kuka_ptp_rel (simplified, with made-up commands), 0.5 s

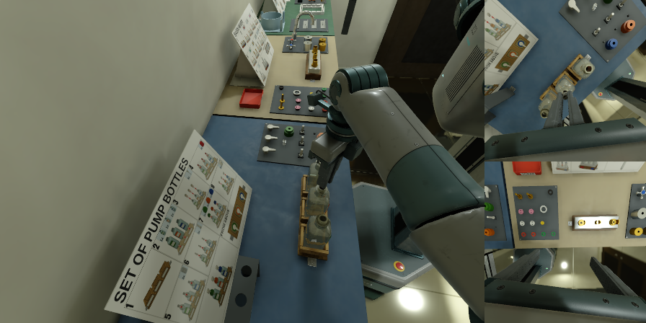R joints -17 128 19 125 -60 70 -139, 440 -381 277, 0 0 -100, 0 -100 0, 128. L joints 101 76 -91 136 -82 94 -149, 397 372 182, -1 0 -100, -49 -87 0, 12. Torso joints 699. Base. Camera 441 742 662, 28 -58 -77, -93 -36 -7

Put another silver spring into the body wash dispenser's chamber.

L: PTP_REL {A1 -1.69, A2 0.14, A3 -0.62, A4 0.20, A5 -1.93, A6 -1.26, A7 -0.06}
L: GRIP(0.2)
